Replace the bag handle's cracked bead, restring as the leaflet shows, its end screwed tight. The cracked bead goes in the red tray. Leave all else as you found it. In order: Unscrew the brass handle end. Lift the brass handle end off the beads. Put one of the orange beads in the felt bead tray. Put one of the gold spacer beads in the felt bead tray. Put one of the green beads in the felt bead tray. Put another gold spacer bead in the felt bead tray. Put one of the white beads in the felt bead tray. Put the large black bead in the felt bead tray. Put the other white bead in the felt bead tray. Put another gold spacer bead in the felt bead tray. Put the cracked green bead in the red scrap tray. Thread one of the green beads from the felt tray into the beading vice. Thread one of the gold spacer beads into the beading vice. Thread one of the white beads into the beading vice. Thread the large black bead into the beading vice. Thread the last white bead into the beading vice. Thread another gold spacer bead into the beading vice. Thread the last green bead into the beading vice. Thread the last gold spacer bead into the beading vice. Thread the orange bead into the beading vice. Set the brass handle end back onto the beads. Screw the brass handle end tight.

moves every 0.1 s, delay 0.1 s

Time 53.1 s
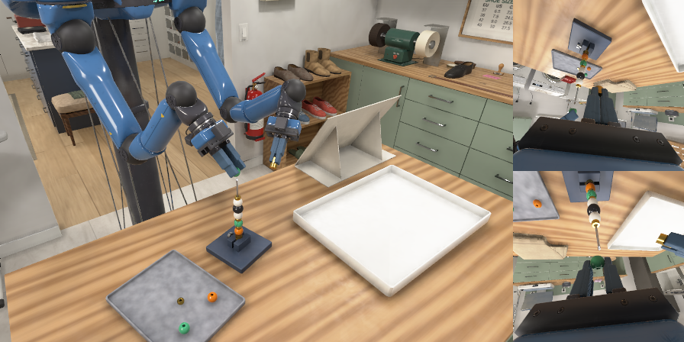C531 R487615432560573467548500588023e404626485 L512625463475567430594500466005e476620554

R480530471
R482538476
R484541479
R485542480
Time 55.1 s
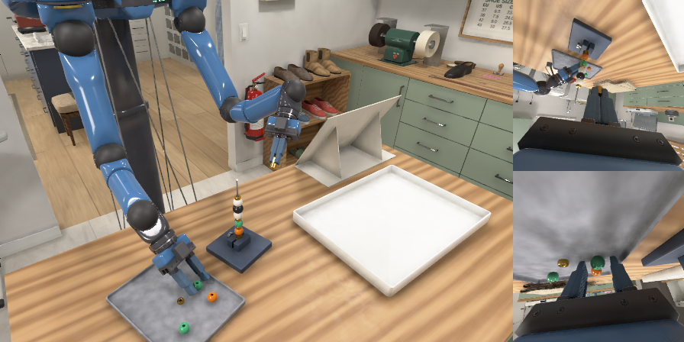C531 R464679398560573467548500588042e385633484 L512625463475567430594500466005e476620554

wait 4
R500487503
R502473507
R505467517
R508466528
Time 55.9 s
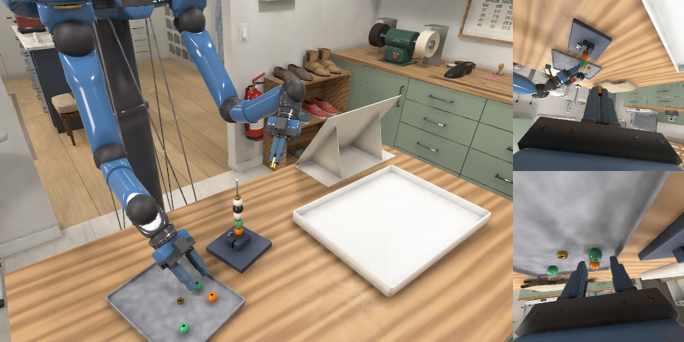C531 R465673399560573467548500588042e384634485 L512625463475567430594500466005e476620554

R511466534
R512468537
R512469537
R512469537
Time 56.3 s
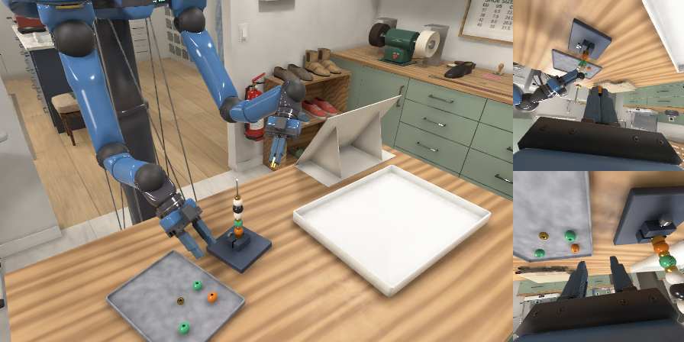C531 R469658413560573467548500588042e383636492 L512625463475567430594500466005e476620554

R512469537
R512470537
R515469535
R519471530
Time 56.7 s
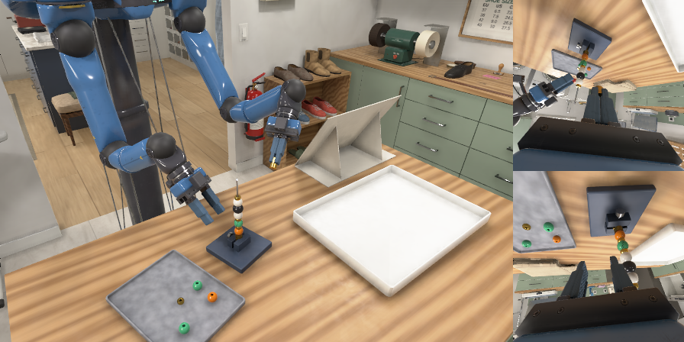C531 R474645430560573467548500588042e384637497 L512625463475567430594500466005e476620554

R527479515
R532487501
R526494494
R516498493501500500469
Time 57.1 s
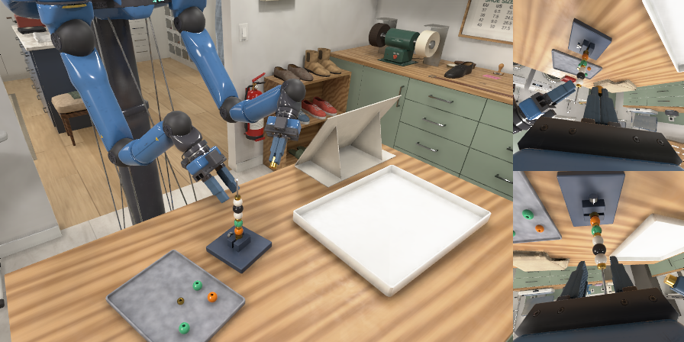C531 R485635437560573467548500588042e393634495 L512625463475567430594500466005e476620554

R507499495
R502499498
hold
hold
